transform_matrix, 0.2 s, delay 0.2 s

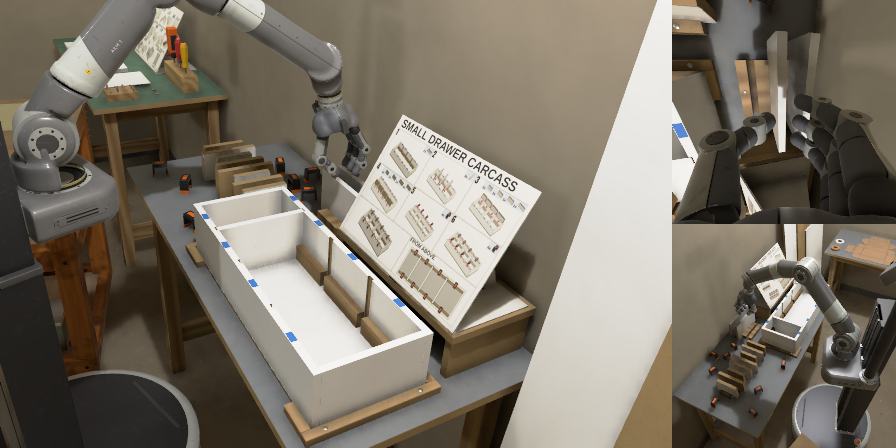R 671 -273 189, 22 -8 -97, 92 -33 23, 22, tips 0 -24 176, 30 21 178, 0 21 178, -30 21 178. Base. Camera -378 -1221 835, 64 58 -50, 69 -72 5
matrix: 0.339 0.916 0.216 0.671 0.941 -0.328 -0.084 -0.273 -0.006 0.231 -0.973 0.189; gripper: 0.022; thumb: 0.000 -0.024 0.176; index: 0.030 0.021 0.178; middle: 0.000 0.021 0.178; ring: -0.030 0.021 0.178
base: 0.000 0.000 0.000

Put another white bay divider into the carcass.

matrix: 0.297 0.926 0.231 0.679 0.955 -0.289 -0.071 -0.273 0.001 0.241 -0.970 0.188; index: 0.030 0.022 0.179; middle: 0.000 0.022 0.178; ring: -0.030 0.022 0.178
